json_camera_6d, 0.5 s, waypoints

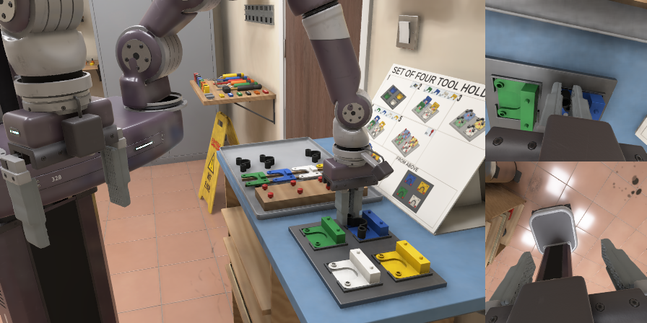R -181 57 461, 4 93 37, -59 32 -74, 94. L 212 111 830, 5 93 36, 97 -12 20, 15. Base. Camera 444, -4 -93 -37
{"right": {"position": [-0.181, 0.057, 0.461], "rotation": [0.808, 0.186, -0.559, -0.588, 0.319, -0.744], "gripper": 0.094}, "left": {"position": [0.212, 0.111, 0.830], "rotation": [-0.230, -0.344, 0.910, 0.972, -0.125, 0.199], "gripper": 0.015}, "base": [0.000, 0.000, 0.000]}

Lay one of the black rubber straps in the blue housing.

{"right": {"position": [-0.181, 0.057, 0.462], "rotation": [0.808, 0.185, -0.560, -0.588, 0.315, -0.745], "gripper": 0.094}, "left": {"position": [0.212, 0.111, 0.831], "rotation": [-0.230, -0.343, 0.911, 0.972, -0.128, 0.197], "gripper": 0.033}, "base": [0.000, 0.000, 0.000]}
